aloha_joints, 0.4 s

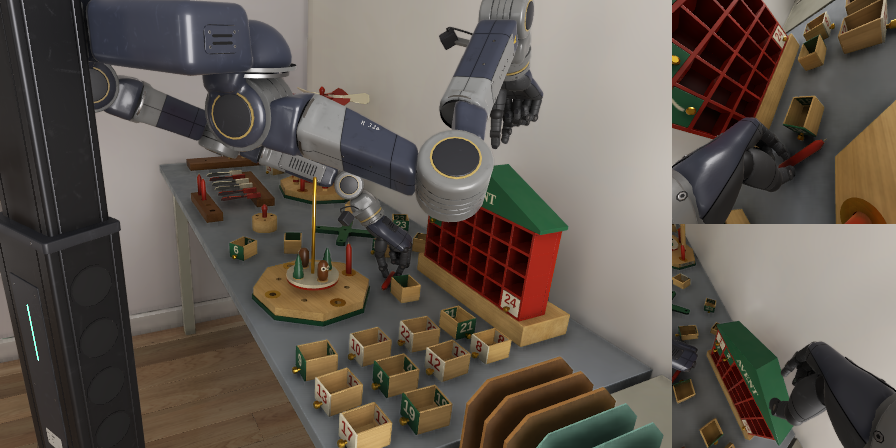R joints 75 82 -49 87 75 -93 3, 483 -451 372, 0 0 -100, 100 0 0, 22, tips 15 21 124, 15 73 126, 7 43 74, -10 40 66, -21 39 59. L joints -22 66 -88 34 84 -34 -24, 512 -237 15, 9 2 -100, -27 96 0, 1, tips 14 -34 125, 16 -56 126, 6 -44 71, -10 -40 62, -21 -39 56. Torso joints 580. Base. Camera -473 -745 568, 77 52 -37, 57 -82 4
[-0.382, 1.146, -1.539, 0.597, 1.466, -0.594, -0.425, 0.02, 0.014, -0.034, 0.125, 0.016, -0.056, 0.126, 0.006, -0.044, 0.071, -0.010, -0.040, 0.062, -0.021, -0.039, 0.056, 1.314, 1.431, -0.859, 1.520, 1.301, -1.616, 0.053, 0.23, 0.015, 0.021, 0.124, 0.015, 0.073, 0.126, 0.007, 0.043, 0.074, -0.010, 0.040, 0.066, -0.021, 0.039, 0.059, 0.580, 0.000, 0.000, 0.000]

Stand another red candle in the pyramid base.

[-0.356, 1.168, -1.549, 0.651, 1.439, -0.615, -0.376, 0.00, 0.016, -0.047, 0.121, 0.018, -0.045, 0.122, 0.006, -0.044, 0.067, -0.010, -0.041, 0.058, -0.021, -0.040, 0.053, 1.315, 1.432, -0.858, 1.522, 1.302, -1.617, 0.054, 0.23, 0.015, 0.021, 0.124, 0.016, 0.073, 0.125, 0.007, 0.043, 0.074, -0.010, 0.040, 0.065, -0.021, 0.039, 0.059, 0.580, 0.000, 0.000, 0.000]
